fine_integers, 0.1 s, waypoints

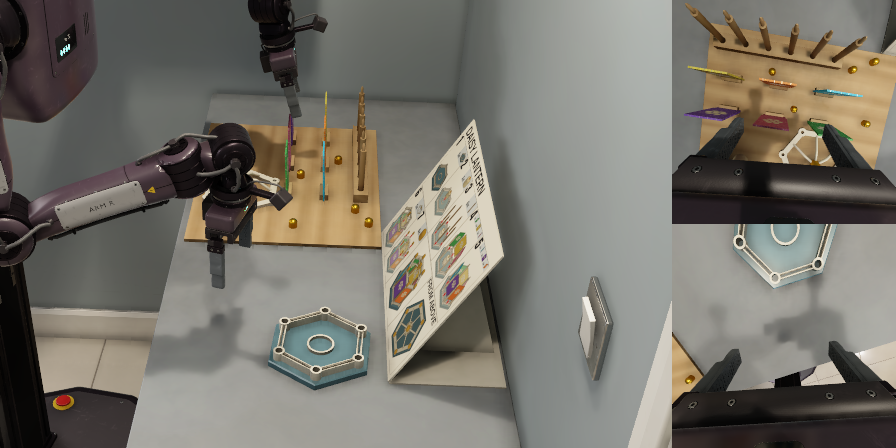R 403 -68 139, -1 0 -100, -11 -99 0, 110. L 396 442 178, 25 6 -97, 24 -97 0, 99. Base. Camera 768 -1345 1123, -12 82 -57, 98 18 4
40327,-6834,13885,31338,-1682,-102,11000,39602,44156,17849,-30664,-3778,-3974,9889,0,0,0

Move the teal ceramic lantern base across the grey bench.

46644,-8199,11672,31013,-4952,3,7000,33569,46619,15115,-29933,-6699,-3854,6169,20,-33,-1
